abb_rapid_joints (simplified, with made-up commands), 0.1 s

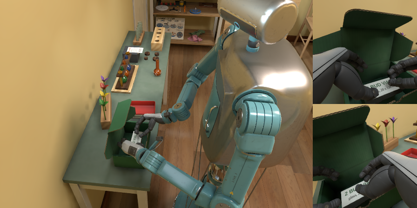R joints 28 24 -78 108 150 73 -32, 423 -7 107, 52 63 -58, 76 -65 -4, 18, tips 15 31 124, 21 63 125, 4 64 126. L joints 4 21 -24 104 46 -35 25, 441 61 113, 8 -74 -67, -98 5 -17, 56, tips 16 -12 124, 21 -82 125, 5 -83 125. Torso joints 435. Base. Camera 254 727 962, 9 -74 -67, -99 -12 0
T_ROB_R: MoveAbsJ [27.7,23.8,-77.9,108.0,149.9,72.6,-31.5], v10, fine, tool0;
T_ROB_R: g_MoveTo 17.6;
T_ROB_R: Set_thumb [15.3,30.7,124.0];
T_ROB_R: Set_index [21.4,62.9,125.1];
T_ROB_R: Set_middle [4.4,63.7,125.6];
T_ROB_L: MoveAbsJ [4.4,21.1,-23.9,104.0,45.5,-35.4,25.0], v10, fine, tool0;
T_ROB_L: g_MoveTo 55.7;
T_ROB_L: Set_thumb [15.6,-11.9,124.1];
T_ROB_L: Set_index [21.2,-82.4,125.3];
T_ROB_L: Set_middle [4.5,-82.8,125.3];
Set_torso [434.8];
Set_base [0.0,0.0,0.0];

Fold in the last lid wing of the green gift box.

T_ROB_R: MoveAbsJ [30.5,21.0,-76.4,103.0,158.8,69.8,-34.9], v200, fine, tool0;
T_ROB_R: g_MoveTo 18.3;
T_ROB_R: Set_thumb [15.4,30.5,124.3];
T_ROB_R: Set_index [21.5,62.8,125.2];
T_ROB_R: Set_middle [4.5,63.9,125.6];
T_ROB_L: MoveAbsJ [0.8,29.8,-22.4,104.7,57.7,-23.5,18.4], v400, fine, tool0;
T_ROB_L: g_MoveTo 55.9;
T_ROB_L: Set_thumb [15.4,-11.6,124.1];
T_ROB_L: Set_index [21.2,-82.5,125.3];
T_ROB_L: Set_middle [4.5,-83.0,125.2];
